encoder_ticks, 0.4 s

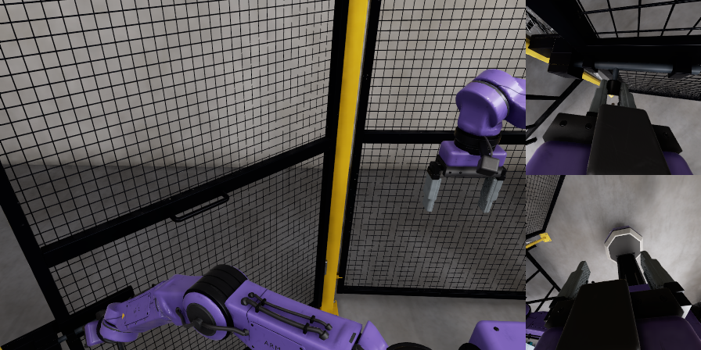R joints 140 1 72 74 105 112 -151, 417 76 1144, 0 0 -100, 0 -100 0, 94. L joints 100 61 -15 48 49 -6 -70, 377 877 741, 31 62 -72, 61 -71 -34, 24. Torso joints 686. Camera -184 400 1569, 85 7 -52, 6 -100 -2
3642,2055,2869,2886,3247,3326,329,94,3184,2742,1877,2589,2604,1983,1249,24,686

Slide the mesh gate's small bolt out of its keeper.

3641,2057,2869,2888,3247,3325,329,94,3252,2702,1852,2674,2585,2052,1234,0,686
